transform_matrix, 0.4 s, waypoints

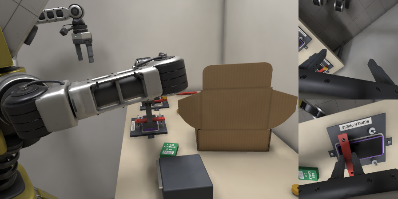R 454 -90 55, 0 0 -100, 62 79 0, 19. L 399 285 272, 0 0 -100, 0 100 0, 110. Base. Camera -22 -695 423, 58 73 -35, 76 -65 -9
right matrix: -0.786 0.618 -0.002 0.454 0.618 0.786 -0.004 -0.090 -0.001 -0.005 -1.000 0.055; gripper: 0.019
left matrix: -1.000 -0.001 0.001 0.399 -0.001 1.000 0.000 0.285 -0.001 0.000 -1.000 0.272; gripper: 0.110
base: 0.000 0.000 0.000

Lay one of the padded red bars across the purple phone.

right matrix: -0.787 0.617 -0.003 0.454 0.617 0.787 -0.005 -0.090 -0.001 -0.006 -1.000 0.046; gripper: 0.011
